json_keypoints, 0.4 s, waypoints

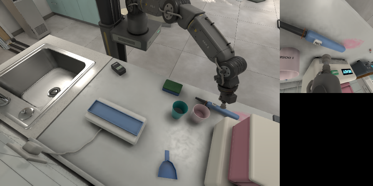R 698 -388 58, 34 -21 -92, 74 66 12, 40. Base. Camera 482 -814 582, -25 51 -82, 89 45 0
{"arm": {"points": [657.1, -362.8, 167.5, 675.8, -407.9, 53.9, 720.4, -368.5, 61.3]}, "base": [0.0, 0.0, 0.000]}

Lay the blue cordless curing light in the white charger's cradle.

{"arm": {"points": [661.5, -374.0, 156.5, 684.3, -422.0, 44.8, 728.6, -382.3, 52.9]}, "base": [-0.3, 0.0, 0.000]}
